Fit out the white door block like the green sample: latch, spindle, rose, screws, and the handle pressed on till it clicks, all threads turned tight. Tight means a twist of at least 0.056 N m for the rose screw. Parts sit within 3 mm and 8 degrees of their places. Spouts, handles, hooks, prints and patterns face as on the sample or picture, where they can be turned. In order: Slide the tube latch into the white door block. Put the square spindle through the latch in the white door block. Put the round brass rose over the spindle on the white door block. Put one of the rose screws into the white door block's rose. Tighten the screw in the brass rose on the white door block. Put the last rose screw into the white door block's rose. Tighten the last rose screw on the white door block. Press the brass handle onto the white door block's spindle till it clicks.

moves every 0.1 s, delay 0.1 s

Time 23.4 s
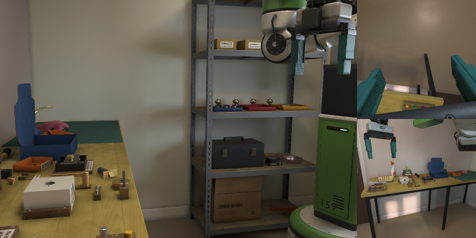C508 R571503418500600500553500415094e647457450

hold
B503501502
B511503508
B521505515
B528507520
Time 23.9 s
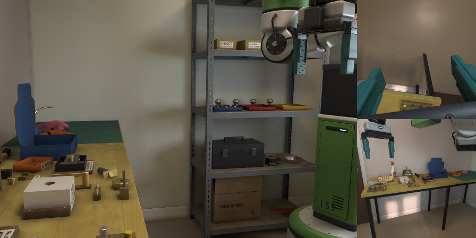C508 R571503411500600500556500417094e646457446

B530508522
B528507520
B523506516
B513503509
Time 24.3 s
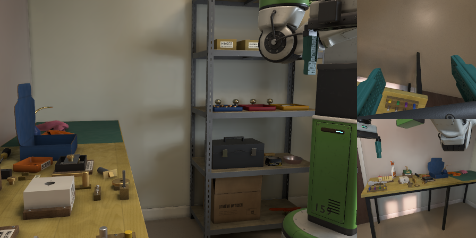C508 R571503399500600500560500420094e644457437

hold
hold
hold
hold
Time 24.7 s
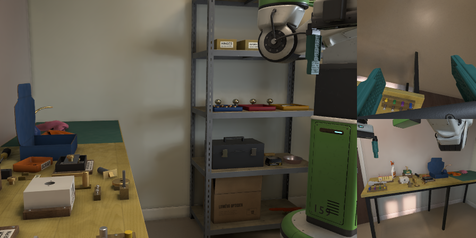C508 R572503398500600500560500420094e644457436

hold
hold
Re500508497
Re500517494
Re499522492
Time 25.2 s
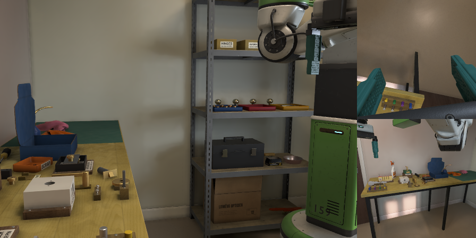C508 R572503398500600500560500420094e644460435

R498502501500501500500e499519493
R494507503500502500500e497514493
R486515507500505500500
R477526511500510500500
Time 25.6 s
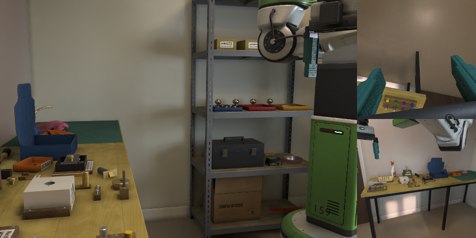C508 R569506399500600500558500418094e643467432

R470535514500513501500
R465539515499514501500e482520481
R463539517499515501500e480522480
R462538519500515501500
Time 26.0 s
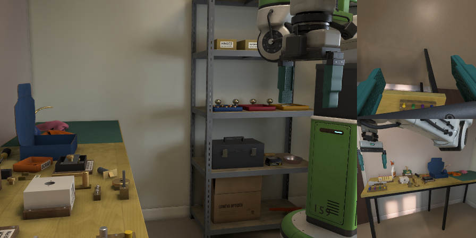C508 R553524406499600499538500407094e636475424

R461537520500515501500e468546477
R459534521500515501500e465546478
R457531523500515501500
R457526525500516501500
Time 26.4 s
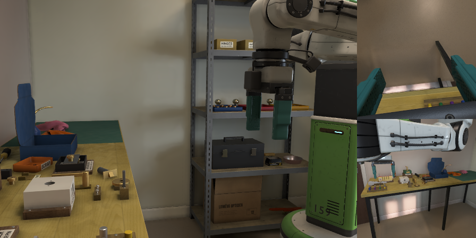C508 R539536414498600500520500402094e621491415

R455523527500516501500
R454517529500515502500
R454513532500515502500e450507484
R455511534500515501500e447505486
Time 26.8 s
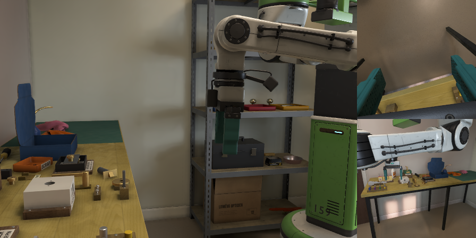C508 R517545428496600500494500400094e602496408

R457510536500515501500e446505489
R459509539500515501500e445507493
R461507542500515502500e447506496
R463507544500515502500e445505500
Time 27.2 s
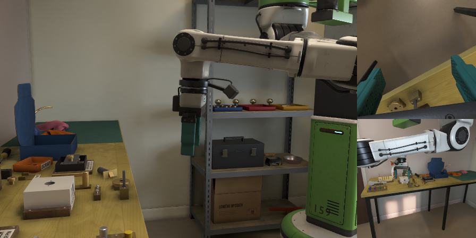C508 R502548442495600501476500403094e579498405

R465507545500515501500e445506503
R464506544501515501500e444505507
R463505543501515501500e443503511
R461506541501515501500e445504514
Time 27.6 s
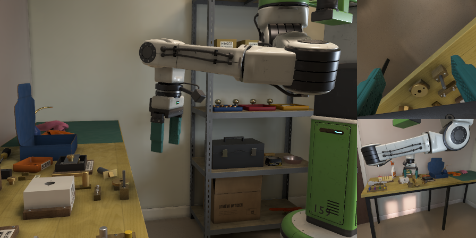C508 R488551460494600503455500411094e555500407

R460506540500515501500e445503518
R458506539500514501500e447502521
R458506538501514501500e450502524
R460505536501514501500e454499525
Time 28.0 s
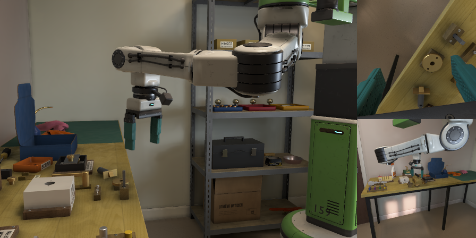C508 R468554478495600505436501424094e533501416

R466504530501512501500
R475503521500508501500
R486502511500504501500
R494500504500502501500
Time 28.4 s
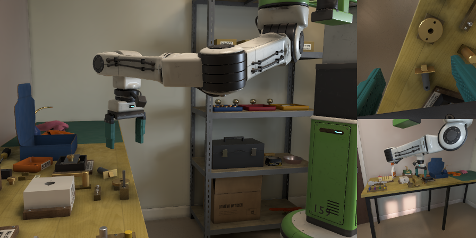C508 R459555486495600506428500431094e521501424

hold
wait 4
R501499500
hold
hold
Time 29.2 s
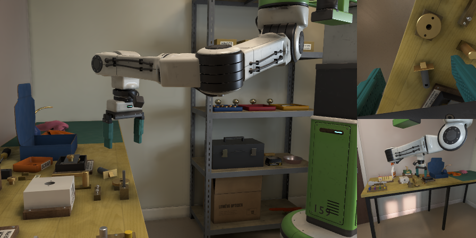C508 R459555486494600506428500431094e521501424

hold
R497502502500500500460
R493506505500500500460
R486514511500501500460
R481520514
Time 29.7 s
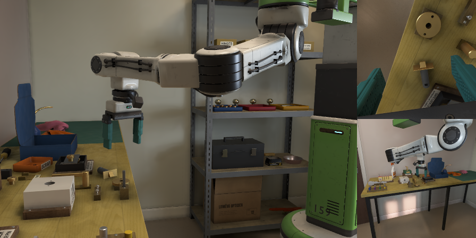C508 R456558488494600506427500431091e518502426

R481526514500501500460
R486528511500501501460
R492524507500501501466e495509508
R497516503
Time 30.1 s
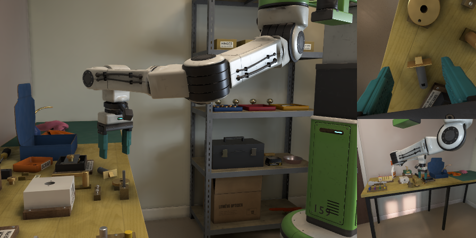C508 R451568493494600506427500432060e514507432

hold
R500502500
hold
hold
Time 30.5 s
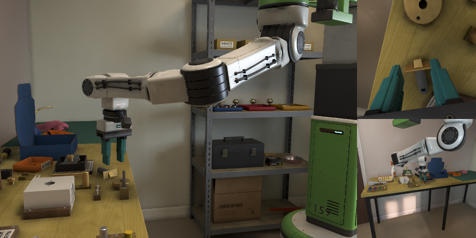C508 R450571493494600506426500432039e514508433

hold
R499504500500500500490
R499509501
R499514501
R499516501
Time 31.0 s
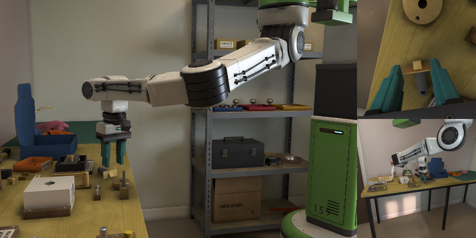C508 R450575493494600506426500432031e514510433

R500517501
R500516500
R500514500
R500511501
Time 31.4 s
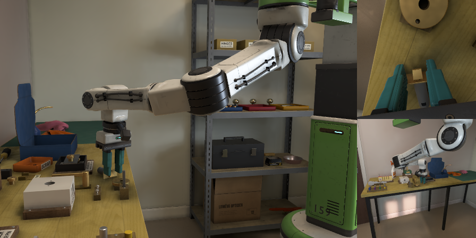C508 R450581493494600506426500432029e514514435

R500506501
R500502500
hold
R500500500500500500471
hold
R500499500
